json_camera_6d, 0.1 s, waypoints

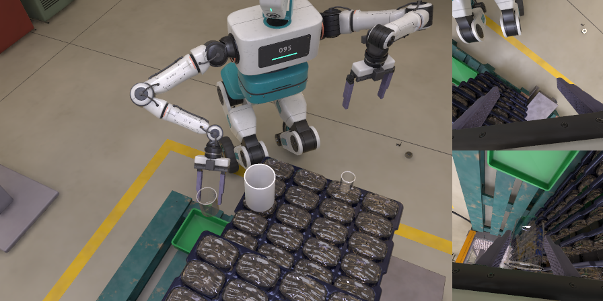R -65 189 1471, -9 99 11, 98 11 -18, 72. L 486 -181 1358, 7 63 78, 95 -28 14, 128. Camera 1641, -7 -63 -78
{"right": {"position": [-0.065, 0.189, 1.471], "rotation": [0.185, -0.089, 0.979, 0.979, 0.106, -0.176], "gripper": 0.072}, "left": {"position": [0.486, -0.181, 1.358], "rotation": [-0.308, -0.726, 0.615, 0.949, -0.282, 0.143], "gripper": 0.128}}

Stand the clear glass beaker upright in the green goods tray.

{"right": {"position": [-0.081, 0.205, 1.538], "rotation": [0.202, -0.088, 0.975, 0.974, 0.126, -0.190], "gripper": 0.063}, "left": {"position": [0.485, -0.181, 1.358], "rotation": [-0.308, -0.726, 0.615, 0.949, -0.282, 0.143], "gripper": 0.128}}
